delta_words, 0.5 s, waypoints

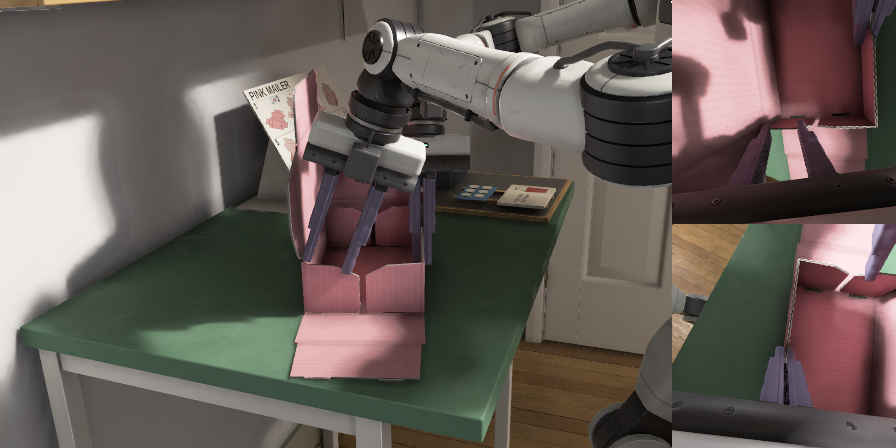R 102 370 899, -4 94 -33, -99 -1 11, 3. L -23 318 788, -33 93 14, 94 34 -7, 39. Camera 1200, -2 33 94, 100 5 0

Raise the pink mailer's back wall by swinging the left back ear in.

R right 1 down 10 cw 1 tipright 1 close 2 L right 19 down 8 near 2 cw 1 tipright 11 open 1
